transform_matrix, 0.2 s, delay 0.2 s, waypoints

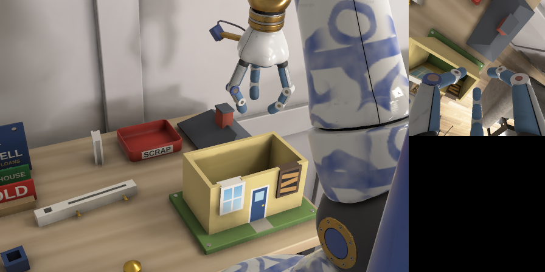R 477 -198 171, 6 -2 -100, -2 -100 1, 45, tips 0 -31 147, 26 15 146, -27 15 147. Camera -135 331 597, 70 -47 -53, -55 -84 2
matrix: 0.998 -0.024 0.055 0.477 -0.023 -1.000 -0.016 -0.198 0.055 0.014 -0.998 0.171; gripper: 0.045; thumb: 0.000 -0.031 0.147; index: 0.026 0.015 0.146; middle: -0.027 0.015 0.147

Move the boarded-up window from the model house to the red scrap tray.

matrix: 0.780 -0.625 0.031 0.425 -0.626 -0.780 -0.007 -0.188 0.029 -0.014 -0.999 0.171; gripper: 0.046; index: 0.026 0.016 0.146; middle: -0.028 0.016 0.146
